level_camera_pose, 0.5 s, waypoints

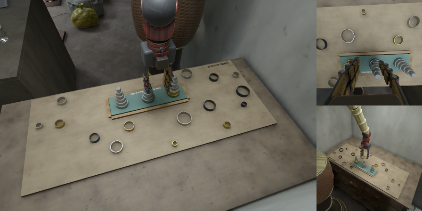R 9 493 417, 0 100 0, -96 0 -29, 55. Camera 635, 2 83 56, 100 -3 0
R502623354500600500404500471055

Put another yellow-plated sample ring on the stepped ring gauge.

R478643331500600499404500471055
